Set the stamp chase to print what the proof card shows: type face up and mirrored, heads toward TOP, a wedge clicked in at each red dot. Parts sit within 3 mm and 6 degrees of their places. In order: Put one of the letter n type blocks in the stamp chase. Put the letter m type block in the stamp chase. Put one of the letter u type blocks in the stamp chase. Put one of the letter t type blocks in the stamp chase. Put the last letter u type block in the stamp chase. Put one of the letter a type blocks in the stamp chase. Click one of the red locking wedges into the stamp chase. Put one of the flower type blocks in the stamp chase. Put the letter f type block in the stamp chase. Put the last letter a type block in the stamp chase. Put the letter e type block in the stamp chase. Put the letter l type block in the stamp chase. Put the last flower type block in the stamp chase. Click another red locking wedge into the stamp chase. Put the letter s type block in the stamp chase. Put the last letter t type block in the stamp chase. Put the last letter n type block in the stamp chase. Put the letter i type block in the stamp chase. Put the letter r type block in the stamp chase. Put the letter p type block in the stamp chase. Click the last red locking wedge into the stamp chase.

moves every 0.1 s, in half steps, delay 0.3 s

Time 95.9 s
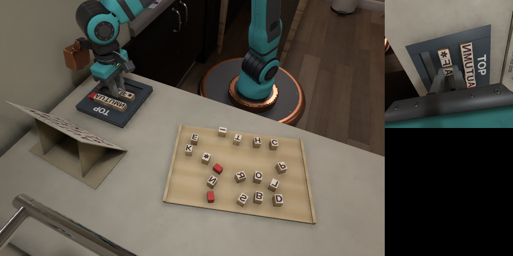C552 R447636395500600500458500409021

hold
R502498500500500500514
R502498500500500500511
hold
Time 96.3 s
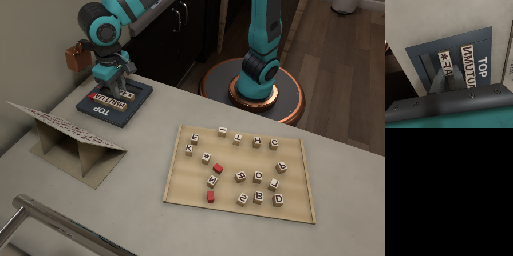C552 R448636395500600500458500409021

hold
R502496502
R502488502
R502478502
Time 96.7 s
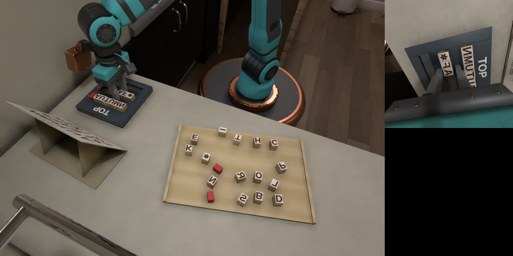C552 R448636394500600500458500409032

R506464500
R510456494500500500497
R531456481500496500500
R554460463500494500500
R585472442500490500500
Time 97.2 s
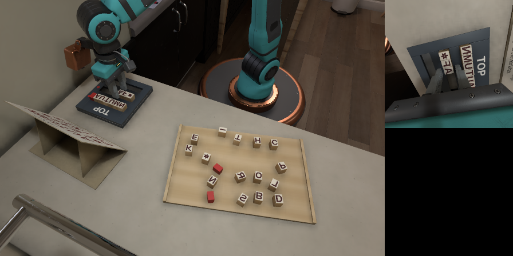C552 R448632394500600500458500409029

R608484427500490500500
R620494418500488500500
R626496414500488500500
R628498412500486500500
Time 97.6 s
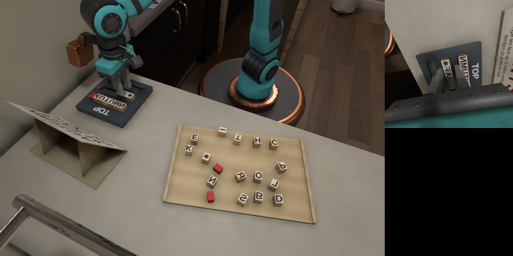C552 R458627387500600500462500408029

R628498412498486500500
R628498412498486498500
R626498414498488498500
R618504420500488498500
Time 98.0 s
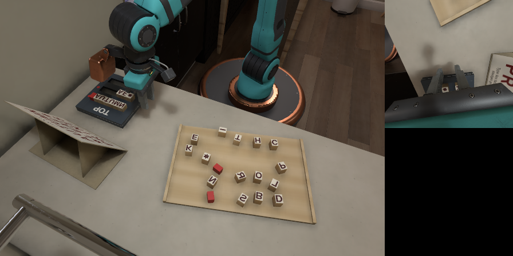C552 R481627370499600501470500405029

R603512429500490498500
R574514449498492498500
R545514470
R523508487498498500500
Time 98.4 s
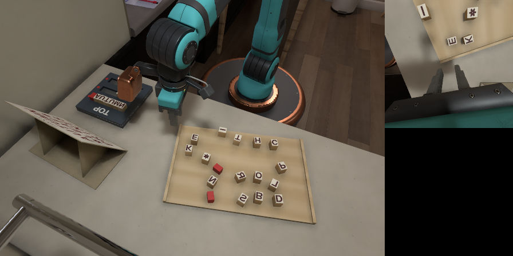C552 R499627358500600501476501403029

hold
hold
hold
hold
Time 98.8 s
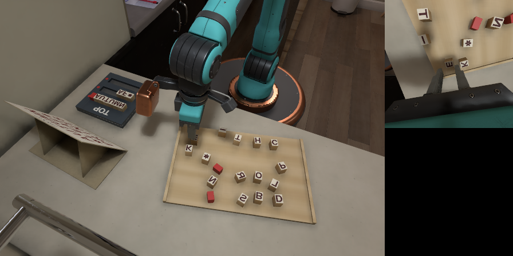C552 R506630352500600500478500402029

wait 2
R502506500
R502518500
R502528500
R502532502
R502528502
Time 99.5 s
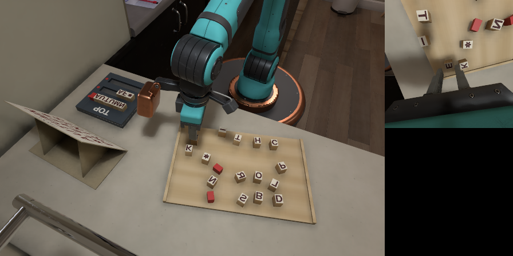C552 R506631352500600500479500402029

R502522502
R502512502
R502506502500500500471
hold
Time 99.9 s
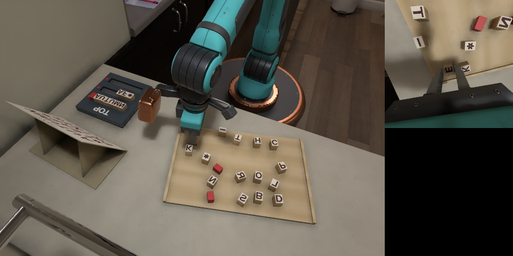C552 R506636352500600500479500402029

hold
R502498500
hold
R502492500
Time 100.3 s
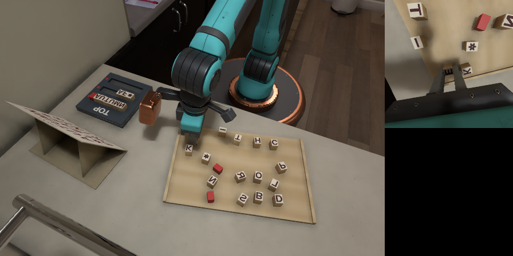C552 R507637352500600500479500402021

R502482500
R502468502
R502458502
R496452506
R485454513500502500500
R458460532500504500500
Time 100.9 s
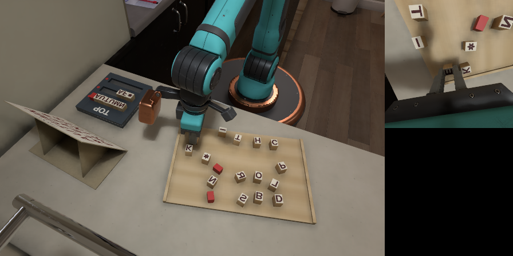C552 R507634352500600500479500402021

R432470551500508500500
R403482571500510500500
R384490583500512500500
R374496590500512502500
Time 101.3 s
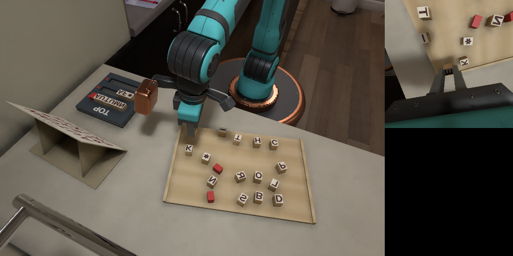C552 R502627355500600500477500403021

R369498594502512502500
R369498594502512502500
R369496594502512502500
R369498594500512502500
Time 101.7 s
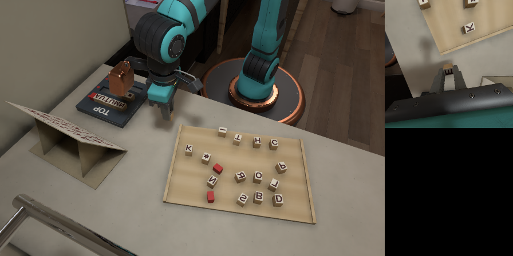C552 R483626368501600499471500404021

R371500592500512502500
R382504586502512502500
R396508575502510502500
R427512555502508502500
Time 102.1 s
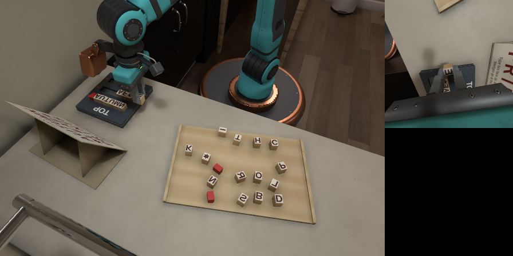C552 R461626384501600499464500407021

R454510534
R479506517
hold
hold
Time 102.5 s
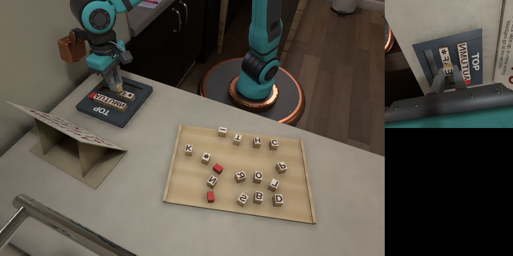C552 R445628396501600500459500409021

hold
hold
hold
hold
R502502502
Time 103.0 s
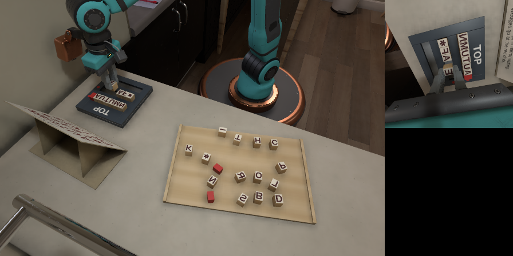C552 R443629397500600500458500409021

R502510502
R502518502
R502524500
R502522500
R502520500
R504516500
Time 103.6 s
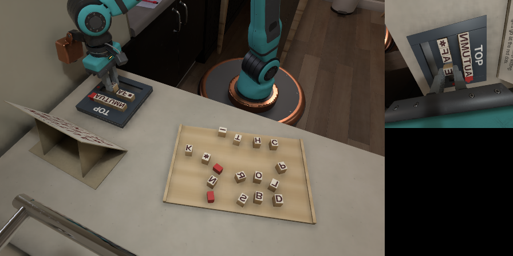C552 R443632397500600500458500409021

R506514500
R508508498
R508502498
hold
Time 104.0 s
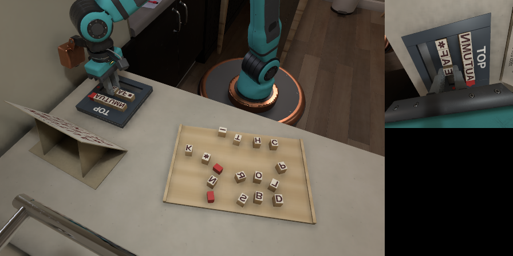C552 R443635397500600500458500409021

R504498500
hold
hold
R502498502500500500515
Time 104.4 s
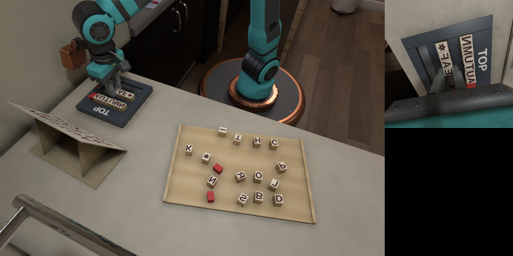C552 R444636397500600500458500409021

R502498502500500500511
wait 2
R502492500
R502484500
R504472500
R506460498
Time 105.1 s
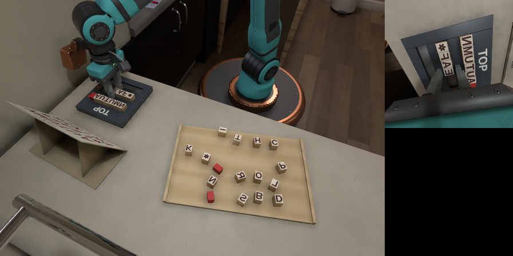C552 R444636397500600500458500409032

R523456489500500500497
R545458470500502500500
R576468450
R605480429500504500500
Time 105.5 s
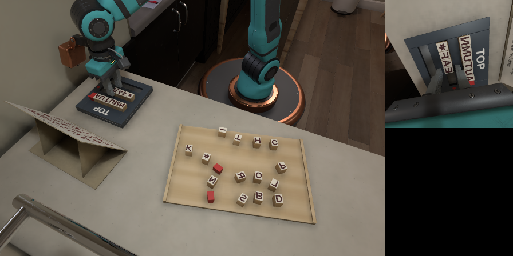C552 R444631396500600500458500409030

R626490416
R636496408498504500500
R641496407498504500500
R643496405498506498500
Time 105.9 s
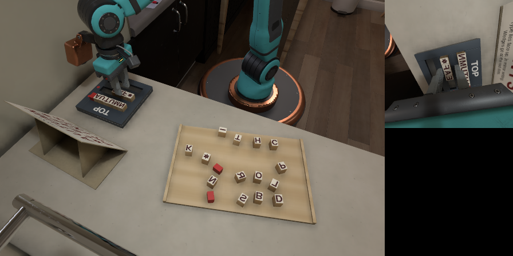C552 R457627387500600501457500410029

R643496405
R641498405500504498500
R641498405500504500500
R643498405498504500500
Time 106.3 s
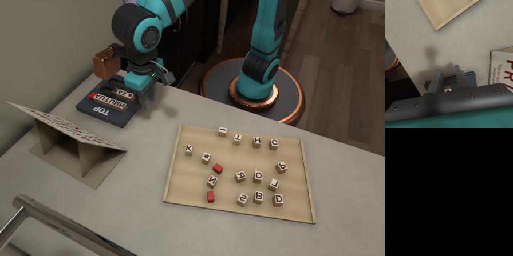C552 R483627369500600500454500411029

R643498405498504498500
R643498405498504498500
R641498405500506498500
R641498405
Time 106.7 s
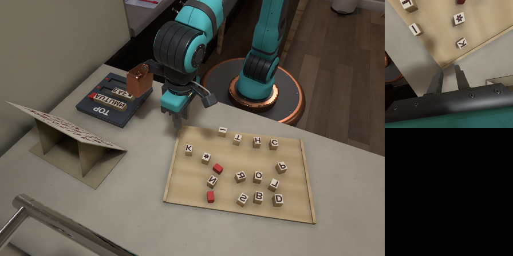C552 R504627354499600500452500412029

R641498405498504498500
R643498405498504498500
R634502408498504498500
R624508416498504498500
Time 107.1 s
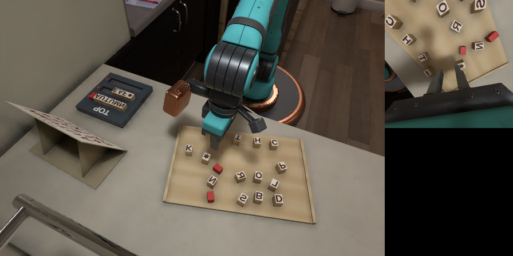C552 R527627338499600501450500413029

R597514433
R566514455
R535512478500502498500
R514506491
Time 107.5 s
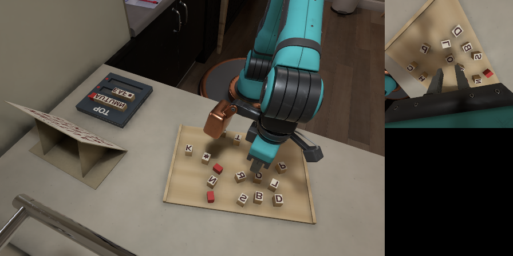C552 R549628323499600500448500415029

hold
hold
hold
hold
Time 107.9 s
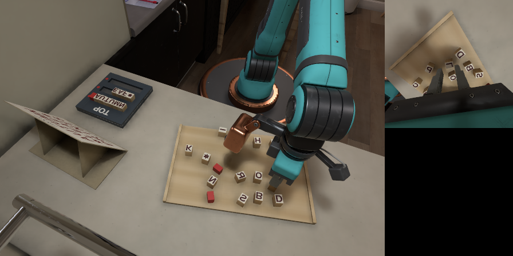C552 R555630318500600500447500415029

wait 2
R500506502
R498518500
R498528500
R498534500
R500530502
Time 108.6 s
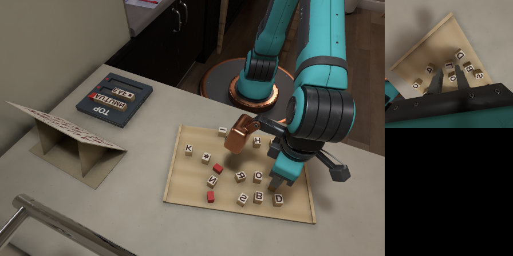C552 R555631318500600500447500415029

R500522502
R500512502
R500504502498498502471
hold
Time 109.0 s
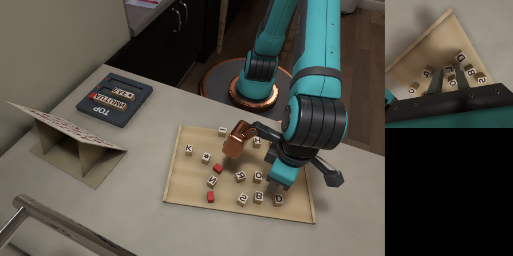C552 R555636318500600500447501415029

R502498502500500500500
hold
hold
R500490502
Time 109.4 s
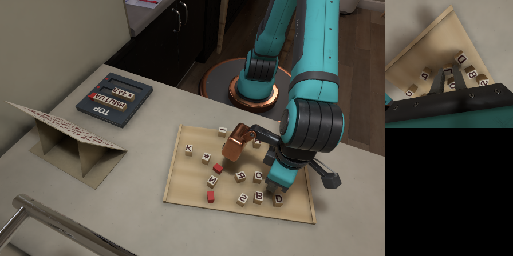C552 R555637318500600500448500415021

R500482502
R500468502
R500460502
R494452506500494500500
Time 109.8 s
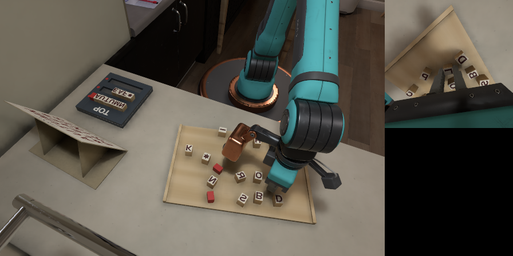C552 R555637318500600500447501415021

R483452511500486500500
R459460530500466500500
R432470549500446500500
R405482568498424500500
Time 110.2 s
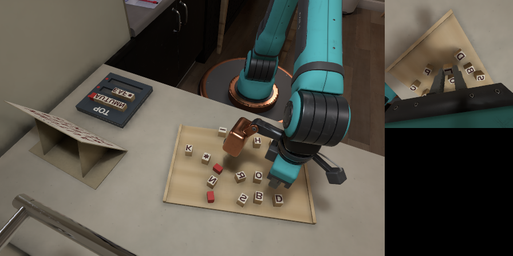C552 R554629319500600500450500414021

R386490581498410500500
R378496586500402502500
R374496590500398502500
R374500590500398502500
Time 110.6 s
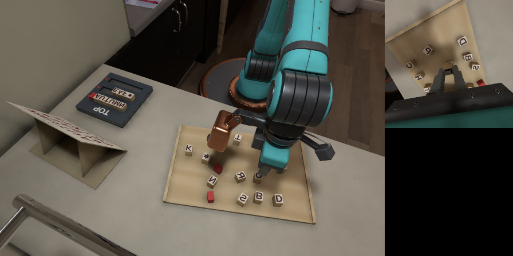C552 R540626328501600500487500401021

R372498590500398502500
R372498590500398502500
R372498590500396502500
R374498590500396502500
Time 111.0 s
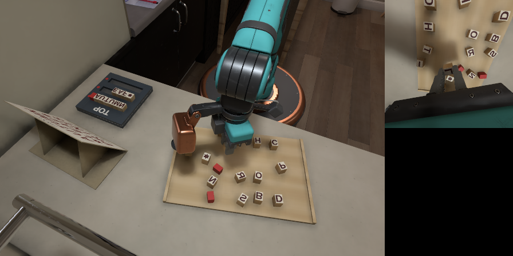C552 R521626341501600500538500408021

R374496590500396502500
R374496590500398502500
R374496590500398502500
R374498590500398500500
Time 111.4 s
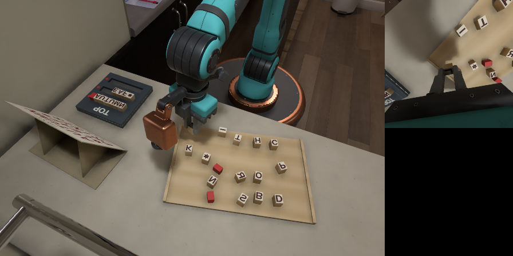C552 R500626356501600500584499446021

R374498588502398502500
R374498588502396502500
R374498588502396502500
R374498590502396500500
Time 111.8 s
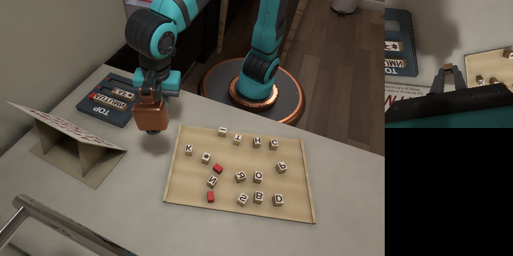C552 R478626371501600499600499503021

R376498588502400500500
R386502581500408502500
R401508571500420502500
R430510551500442502500
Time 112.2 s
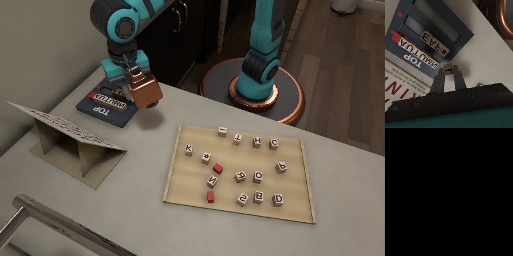C552 R454626388501600500575500566021

R456512532502462502500
hold
R494500506
hold
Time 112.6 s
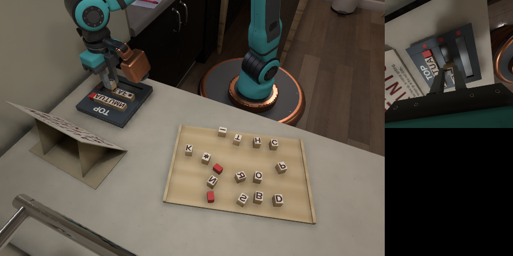C552 R440628398501600499547500588021

hold
hold
R502498500
hold
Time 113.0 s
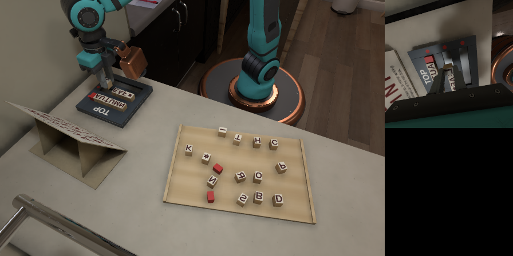C552 R439628399500600500542500591021

hold
R502504502
R502510502
R502518502
R502522502
R502524502
R502522502
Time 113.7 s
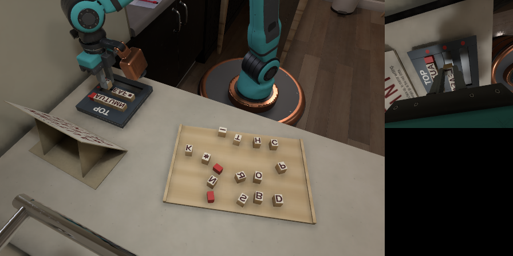C552 R439630399500600500542500591021

R502518500
R504514500
R504508500
R506502500
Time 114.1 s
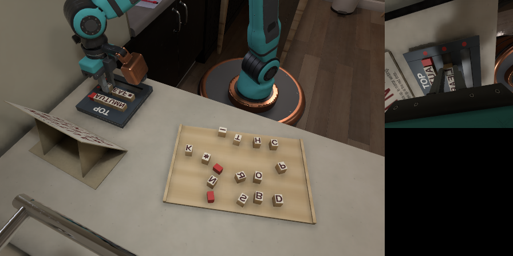C552 R439634399500600500542500591021

R504498500
hold
hold
R502498502500500500515
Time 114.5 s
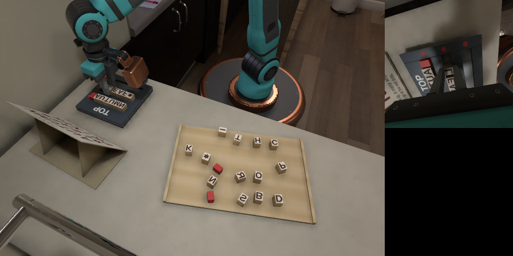C552 R439636398500600500542500591021

R502498502500500500509
hold
hold
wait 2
R502496500
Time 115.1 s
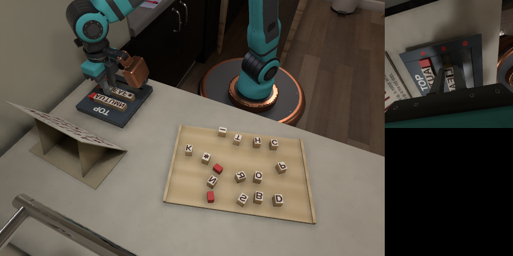C552 R439636398500600500542500591030

R502488500
R502478500
R504466500
R510456494
R529456479
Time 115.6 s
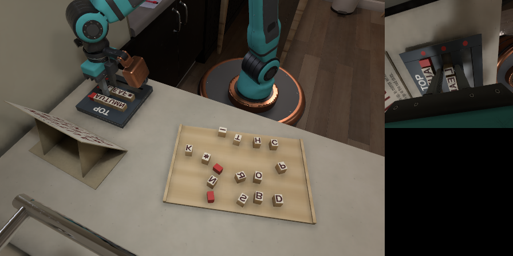C552 R439635398500600500542500591030

R552460460
R579474438500498500500
R600484421
R612494411
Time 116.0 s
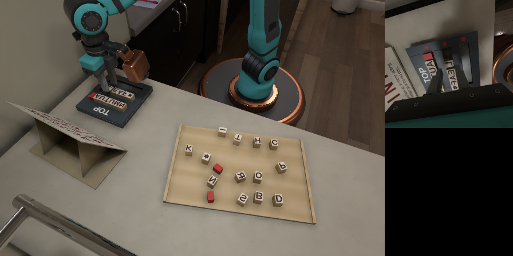C552 R443628395500600500542500591030

R619496408
R621496406498498500500
R621498404
R619498404
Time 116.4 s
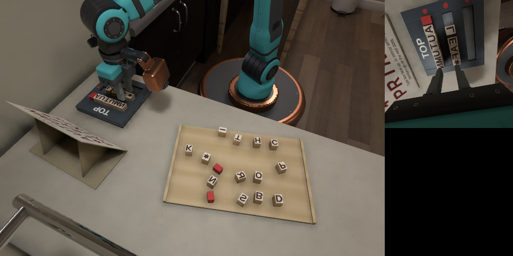C552 R463627379499600501541500591030

R619496404
R621496404498498498500
R621496404
R621498404
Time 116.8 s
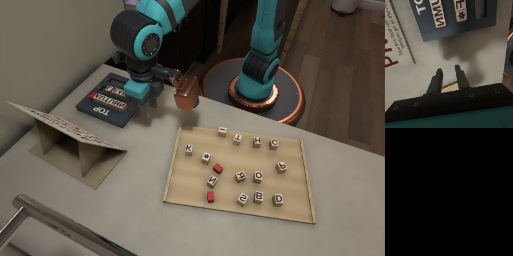C552 R482627362499600500541500591030

R619498406
R610504413500498500500
R596510424
R569516445
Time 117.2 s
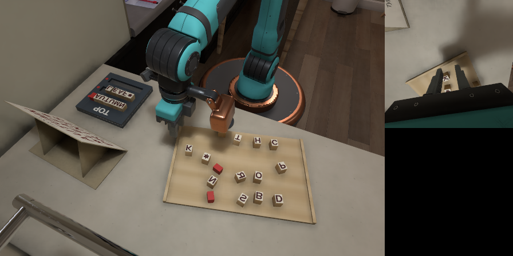C552 R500627348500600500540500592030

R544514466
R521508485
R508502496498500498500
hold
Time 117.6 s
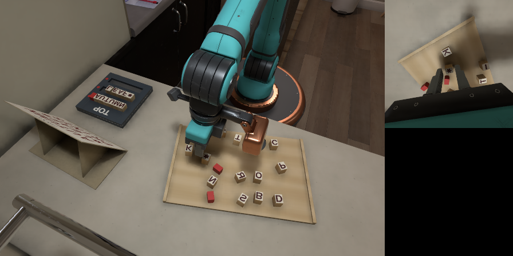C552 R513629337499600501539500592030

hold
hold
hold
hold
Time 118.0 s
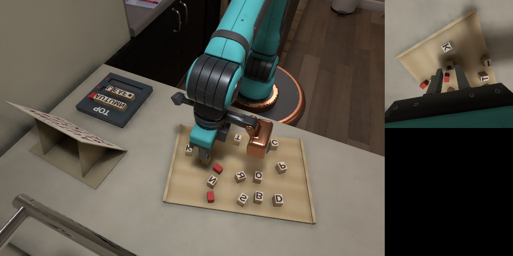C552 R514630336500600500539500592030

R502508502
R502518502
R502528502
R502532502
R502528502
R502522502
